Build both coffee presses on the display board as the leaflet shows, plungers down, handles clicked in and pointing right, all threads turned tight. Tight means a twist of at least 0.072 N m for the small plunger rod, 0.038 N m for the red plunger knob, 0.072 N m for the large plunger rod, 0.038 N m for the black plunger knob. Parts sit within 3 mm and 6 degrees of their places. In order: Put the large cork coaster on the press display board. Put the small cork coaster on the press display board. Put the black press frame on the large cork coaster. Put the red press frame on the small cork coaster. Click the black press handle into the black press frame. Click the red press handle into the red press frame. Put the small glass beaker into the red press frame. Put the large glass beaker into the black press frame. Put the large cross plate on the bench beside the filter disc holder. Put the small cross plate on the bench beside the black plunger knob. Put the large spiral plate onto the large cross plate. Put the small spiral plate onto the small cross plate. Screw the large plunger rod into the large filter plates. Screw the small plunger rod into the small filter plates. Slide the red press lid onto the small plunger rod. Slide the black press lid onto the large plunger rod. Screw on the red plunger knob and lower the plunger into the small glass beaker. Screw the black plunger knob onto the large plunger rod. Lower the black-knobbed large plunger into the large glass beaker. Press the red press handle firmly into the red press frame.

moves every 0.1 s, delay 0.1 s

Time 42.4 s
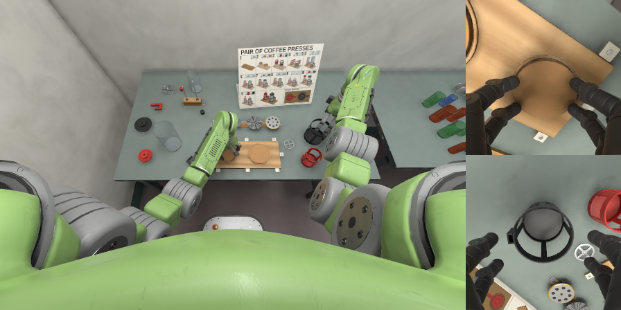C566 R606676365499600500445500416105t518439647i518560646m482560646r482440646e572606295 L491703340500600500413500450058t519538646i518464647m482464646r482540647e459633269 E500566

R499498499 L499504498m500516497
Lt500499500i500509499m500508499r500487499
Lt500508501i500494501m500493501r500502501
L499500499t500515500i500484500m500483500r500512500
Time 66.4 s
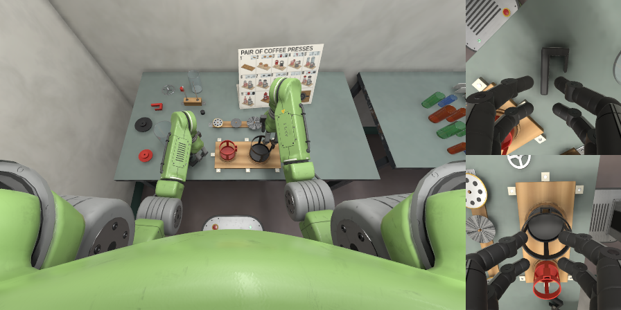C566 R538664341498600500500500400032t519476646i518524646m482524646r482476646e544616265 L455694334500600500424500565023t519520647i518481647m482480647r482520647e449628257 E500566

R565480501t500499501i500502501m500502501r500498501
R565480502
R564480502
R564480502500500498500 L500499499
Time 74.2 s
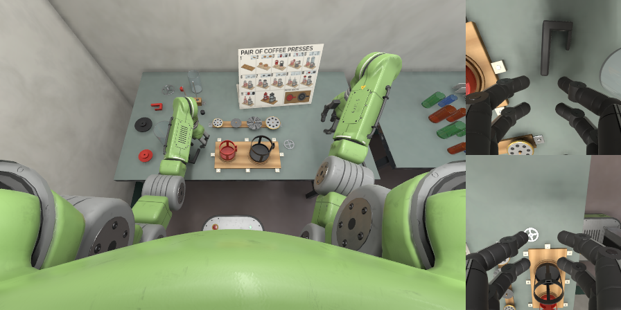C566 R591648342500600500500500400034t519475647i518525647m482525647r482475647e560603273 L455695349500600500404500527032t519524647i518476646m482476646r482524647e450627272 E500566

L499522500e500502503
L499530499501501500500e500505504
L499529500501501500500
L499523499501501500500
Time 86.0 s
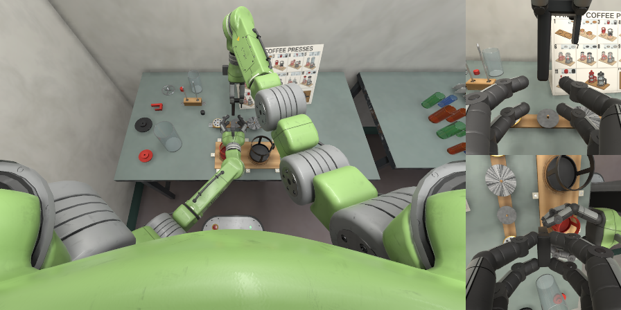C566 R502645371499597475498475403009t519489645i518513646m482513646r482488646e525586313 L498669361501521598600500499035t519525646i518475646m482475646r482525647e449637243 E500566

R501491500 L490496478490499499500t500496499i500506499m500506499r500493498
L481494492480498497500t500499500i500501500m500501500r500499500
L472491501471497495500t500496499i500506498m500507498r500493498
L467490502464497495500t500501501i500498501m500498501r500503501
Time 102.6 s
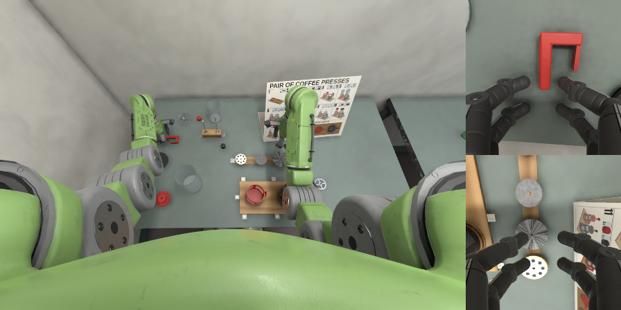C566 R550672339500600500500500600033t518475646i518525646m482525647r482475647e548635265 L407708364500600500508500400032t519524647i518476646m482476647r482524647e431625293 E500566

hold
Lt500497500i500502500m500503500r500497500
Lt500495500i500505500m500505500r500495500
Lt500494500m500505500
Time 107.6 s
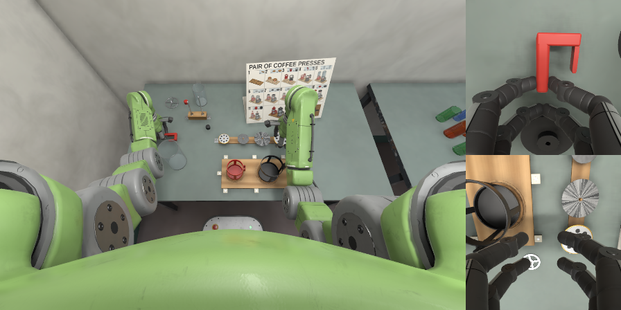C566 R550672339500600500500500600033t518475646i518525646m482525647r482475647e547635266 L407703364500600500508500400007t519510646i518487646m482495645r482504645e431626291 E500566

R489492503499481500500e497487507 L513492499503520500500e502502499
R484489506498471500500e495479511 L519490500504531501500e510509490
R479487508498464501500e494475513 L522489502505537502500e512511488
R476487509498461501500 L524490502505540502500e512511488
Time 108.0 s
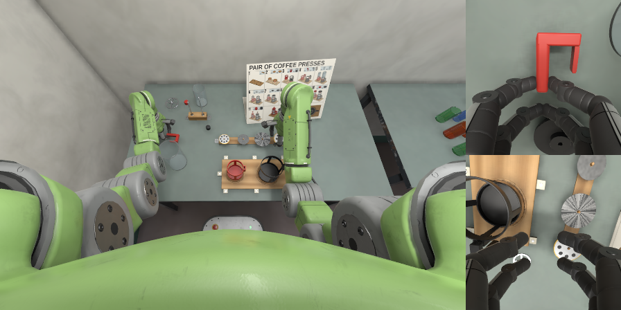C566 R545670341500600499475501597033t518475646i518525646m482525647r482475647e546631268 L412701365500600504482504402007t519510646i518487646m482495645r482504645e434628289 E500566

R476485511498461502500 L524488504505541503500e510506490
R476486510497461502500 L524489502505540504500
R476486510497461502500e491476517 L524489502505540504500e506505494
R476486509498461503500 L524489502505540505500
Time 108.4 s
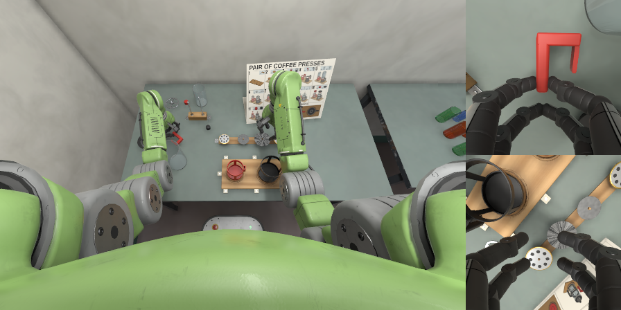C566 R535665345500600495428504569033t518475646i518525646m482525647r482475647e543622274 L421697366499599511432508427007t519510646i518487646m482495645r482504645e439633283 E500566

R476485509498461504500 L524488503506540506500
R477486509498461504500 L524489502507540507500
R477486509498461504500 L525490502507539508500
R476486510498461504500 L525490502508539509500
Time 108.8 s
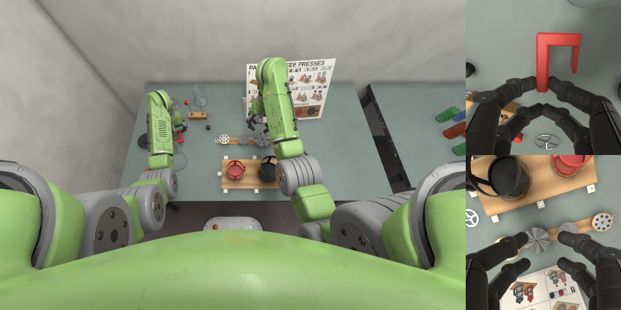C566 R525660349500600491402502520033t518475646i518525646m482525647r482475647e539613281 L431693368500598520403504477007t519510646i518487646m482495645r482504645e442635279 E500566

R476486510498461505500 L525490502509539510500
R477486509498461505500 L525490502510538511500
R477486509498461505500 L526490502510537512500
R476485509498461506500 L526491502510537514500
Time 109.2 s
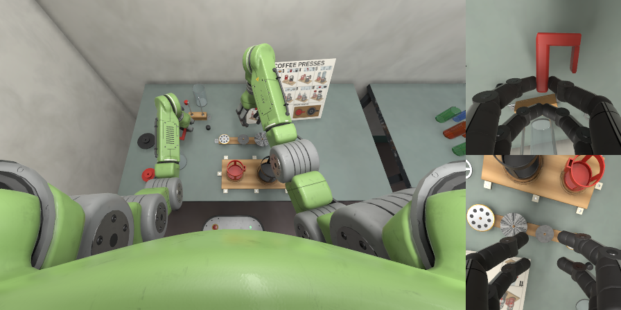C566 R515654353500599487406495465033t518475646i518525646m482525647r482475647e535604287 L441689369500595532405490530007t519510646i518487646m482495645r482504645e446638272 E500566

R476486509498462506500 L526491501510536515500
R477486509498462507500 L526491501511536517500
R477486510498461507500 L526490500511535518500
R477486510498461507500 L525491499512534519500
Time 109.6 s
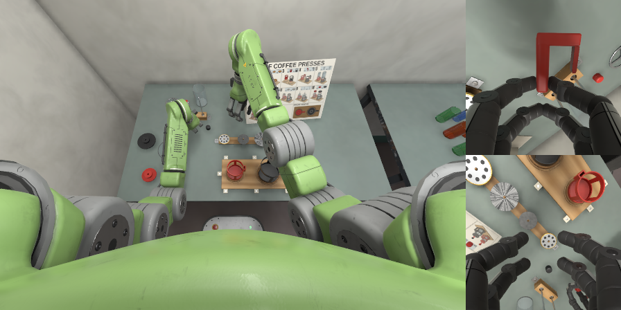C566 R505649358500599483439487422033t518475646i518525646m482525647r482475647e529595295 L452685370500589545437465569007t519510646i518487646m482495645r482504645e449640265 E500566

R477486509498463507500e485483520 L525491497512533520500
R480488507498469507500 L525492495513532522500
R486491505499476505500 L525492494514530523500
R493494502500487503500 L525491492515529525500
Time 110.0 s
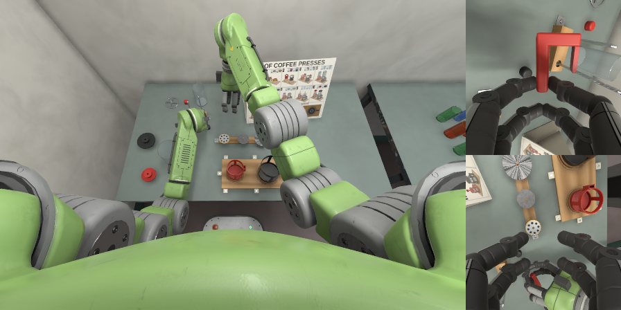C566 R496643362500598479487479403033t518475646i518525646m482525647r482475647e523586302 L462680370500580560488441580007t519510646i518487646m482495645r482504645e450642257 E500566

L524492489515527526500
R501499498 L523492487515526527500
L522492486516525528500
L521492486516523529500
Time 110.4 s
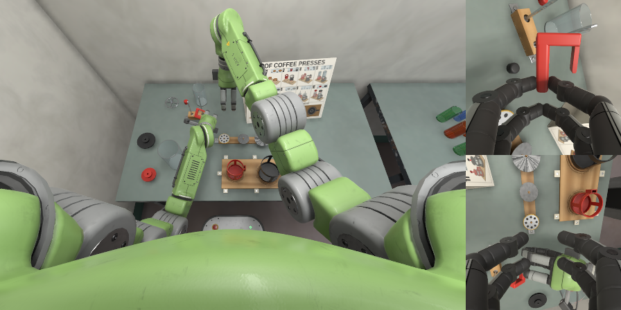C566 R494641363500598479499479402033t518475646i518525646m482525647r482475647e522584304 L472677367500566575541431560007t519510646i518487646m482495645r482504645e449643246 E500566

L521493485517521531500
R500499499500499500500e500504502 L521493486517519532500e491496483
L521493486516517533500e491496488
L521493486516515533500e492498493
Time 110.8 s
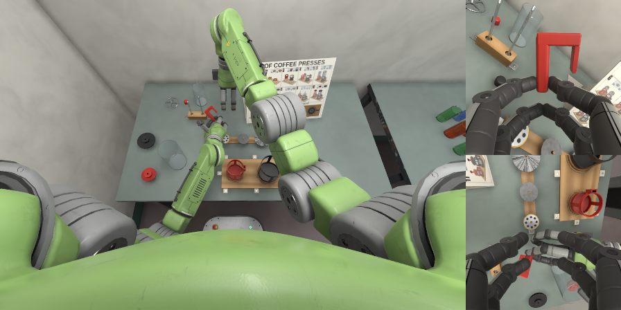C566 R494642363500598479499479402033t518475646i518525646m482525647r482475647e522585304 L480673362500546589582449527007t519510646i518487646m482495645r482504645e445643237 E500566

L521493486516513533500
R501499499 L518494488514510529500
L514495491511507523500t499475486i501538476
L508496495507503513500
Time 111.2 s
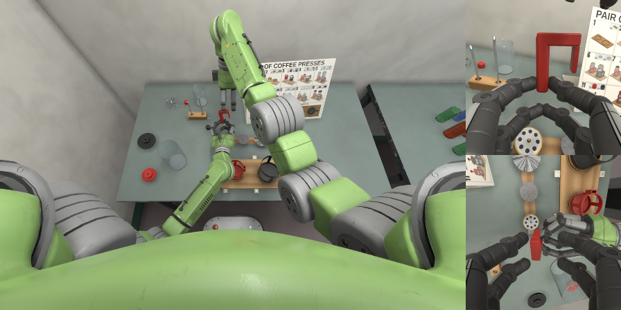C566 R494642363500598479500479402033t518475646i518525646m482525647r482475647e522586304 L489671357501526596599488503007t519510646i518487646m482495645r482504645e442643235 E500566

hold
hold
hold
L500499499
hold
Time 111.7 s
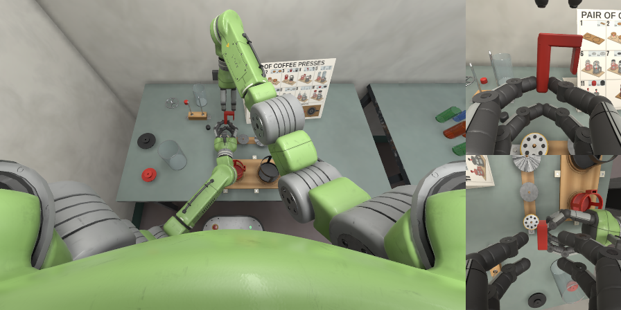C566 R494642363500598479500479402033t518475646i518525646m482525647r482475647e522586304 L490670356500521598600500500007t518510646i518487646m482495645r482504645e442643235 E500566

R501499498
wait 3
R501512497497502502500
R502524496495504503500
R502526495496503502500
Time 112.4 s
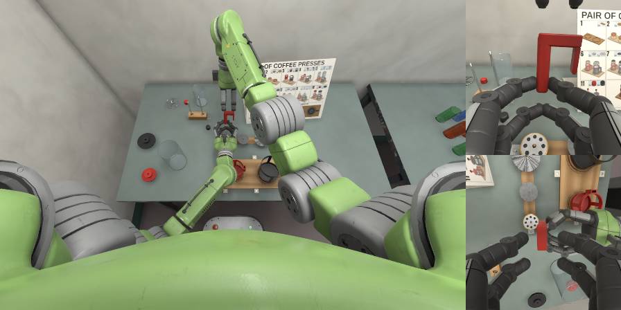C566 R494643363499597478499478403033t518475646i518525646m482525647r482475647e522586305 L490670356500521598600500500007t518510646i518487646m482495645r482504645e442643235 E500566

R501519495
R500511496
hold
R500499498
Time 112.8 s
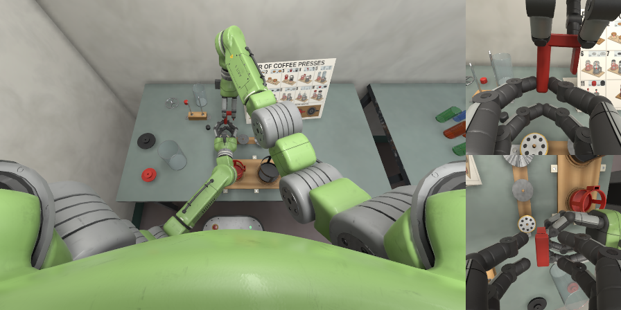C566 R494652361497597474497474403033t518475646i518525646m482525647r482475647e523592304 L490670356500521598600500500007t518510646i518487646m482495645r482504645e442643235 E500566

Rt500502500i500498500m500497500r500504500
Rt500505500i500496500m500495500r500506500
Ri500496500m500495500r500506500
Rt500505500i500496500m500495500r500506500
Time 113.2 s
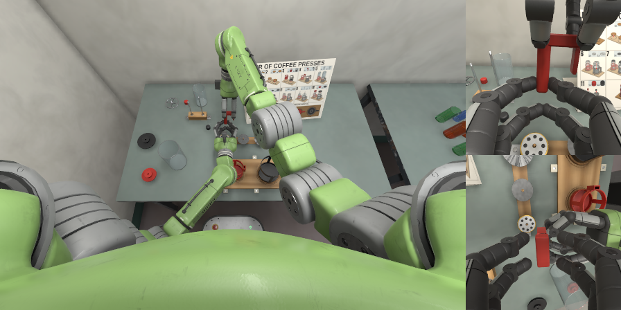C566 R494652361497597474497474403030t518478646i518523646m482523647r482478647e523592305 L490670356500521598600500500007t518510646i518487646m482495645r482504645e442643235 E500566

Rt500505500i500496500m500495500r500506500
Rt500505500i500496500m500495500r500506500
Rt500505500i500496500m500495500r500506500
Rt500505500i500496500m500495500r500506499
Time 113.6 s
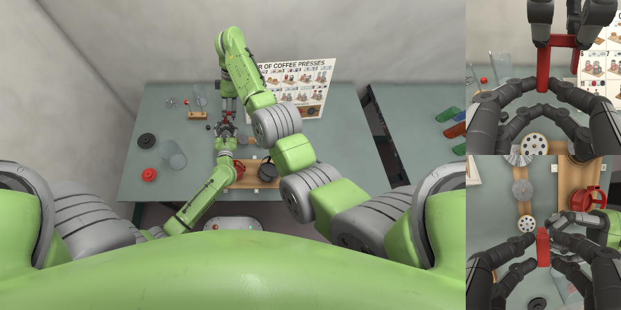C566 R494652361497597474497474403018t518484646i518518646m482517647r482485647e523592304 L490670356500521598600500500007t518510646i518487646m482495645r482504645e442643235 E500566

Rt501500500i500496500m500499499r500501499
Rt500501500i500499500m500497499r500503499
Rt500517492i500478489m500475488r500525487
Rt500532481i500459473m500456471r500544469
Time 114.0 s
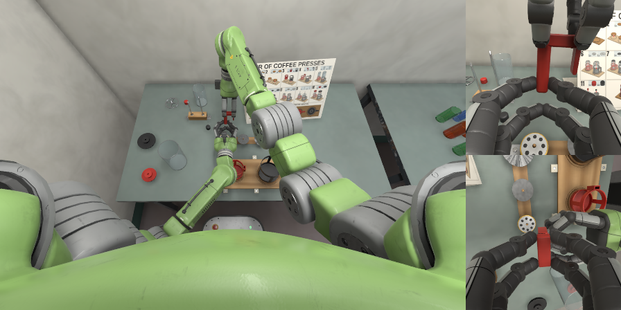C566 R494652361497597474497474403014t519485647i518516647m482516647r482486647e523592305 L490670356500521598600500500007t518510646i518487646m482495645r482504645e442643235 E500566

Rt500539471i500449457m500447454r500553452
hold
Rt500537473r500551454
hold
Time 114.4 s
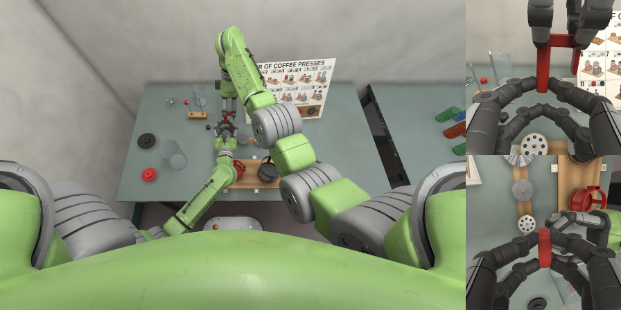C566 R494652361497597474497474403009t519490645i518514645m482514646r482489646e523592304 L490670356501520598600500500007t518510646i518487646m482495645r482504645e442643235 E500566

hold
Lt500487494i499521490m500519490r500482490
Lt499500500i500501500m500501500r500499500
Lt500501500i500499500m500499500r500501500
Lt500501500i500499500m500499500r500501500
Lt500501499i500499499m500499499r500501499
Lt500502499i500498499m500498499r500502499
Lt500509500i500491500m500488500r500512500
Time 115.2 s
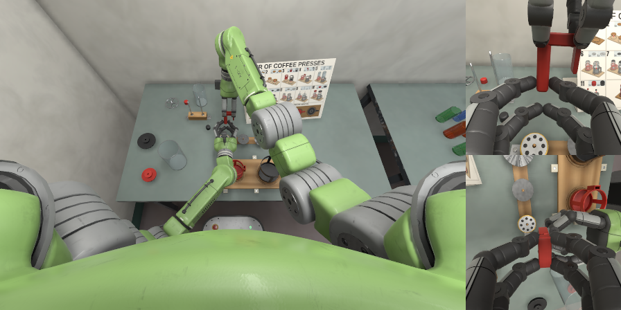C566 R494652361497597475497474403009t519490645i518514645m482514646r482489646e523592304 L490670356500521598600500500013t518513646i518484646m482492646r482507645e442643235 E500566

Lt500513501i500487501m500484501r500516502
Lt500509501i500491501m500486501r500514502
Li500497500
Li500501500r500504500
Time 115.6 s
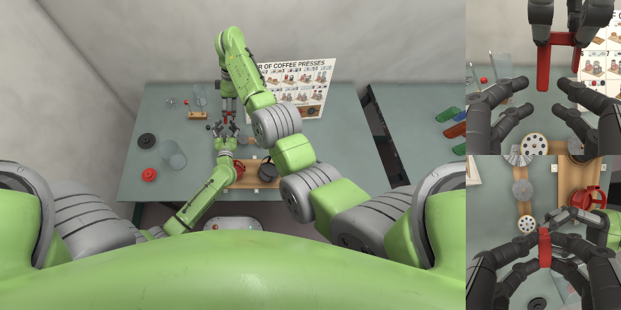C566 R494652361497597474497474403009t519490645i518514645m482514646r482489646e523592304 L490670356500521598600500500035t518524647i518474647m482479646r482521646e442643235 E500566

hold
hold
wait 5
R501496499 L500499494
R501491501 L500499484
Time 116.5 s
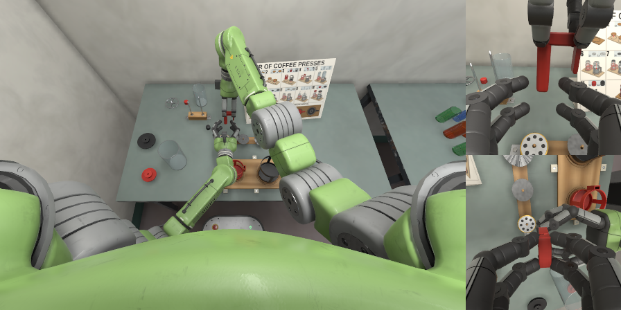C566 R494652361497597474497474403009t519490645i518514645m482514646r482489646e523592304 L490670356500521598600500500034t518525647i518475646m482475646r482525646e442643235 E500566

R501487502 L500498474
R501486502 L500498466
R501489501 L496497473494500500500t500506500i500495500m500494500r500506500
L490496489484499499500t500511500i500489500m500489500r500511500
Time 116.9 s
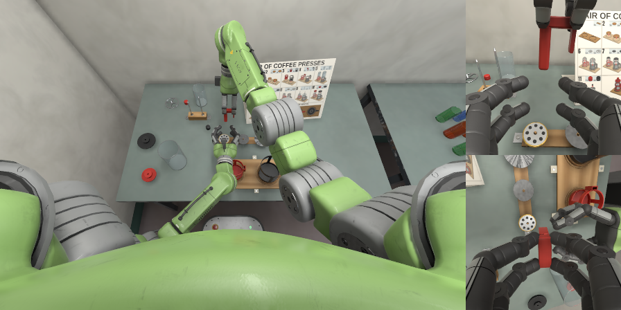C566 R494648362497597474497474403009t519490645i518514645m482514646r482489646e523589305 L490669347500521598600500500034t518525647i518475646m482475646r482525646e437642231 E500566

R500498499 L483493504474498498500t500515500i500484500m500484500r500516500
L480490511466498497500t500514500i500485500m500485500r500515500
Ri500450457r500551455 L480489511464499496500
L484490509469499497500
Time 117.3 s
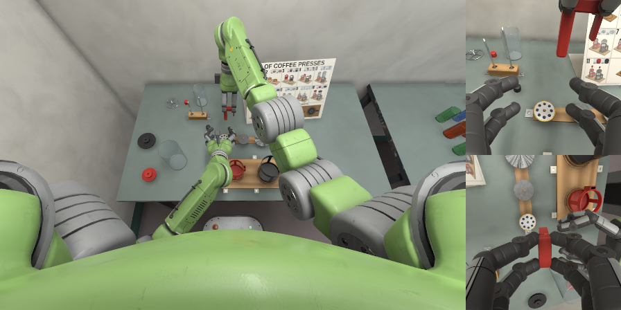C566 R494647363497597474497474403009t519490645i518514645m482514646r482489646e523588306 L484668346499551586600498503064t518540647i518460647m482461647r482539647e439642230 E500566

L482492508473498498500
L476492508472497498500
R502501495500505499500 L471491506473496497500
R504504491501514497500 L470490504475496498500
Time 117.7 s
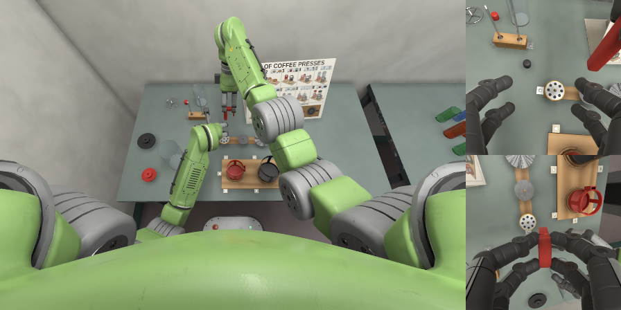C566 R494647363497597474497474403009t519490645i518514645m482514646r482489646e523588306 L475665349500581558600495507073t518544647i518456647m482456646r482544647e449641245 E500566

R507507485501524494500 L465490502477495499500
R509509480502532492500 L457489500477494499500
R510510477502536491500 L453488498479493499500
R510511476502538491500 L454488497483493499500
